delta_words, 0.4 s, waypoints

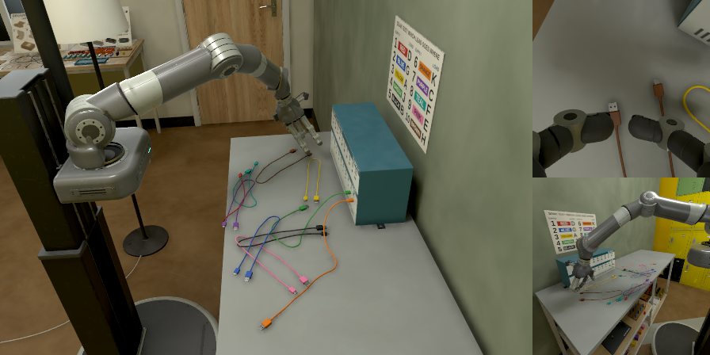R 82 810 1516, 26 94 20, 48 5 -87, 12, tips 0 -19 158, 30 124 158, 0 17 160, -30 124 157. Base. Camera 893, -3 55 83, 100 5 0

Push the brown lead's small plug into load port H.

R right 11 down 34 near 47 tipnear 5 cw 7 tipleft 2 open 1t500500500i500501499m500500500r500500500
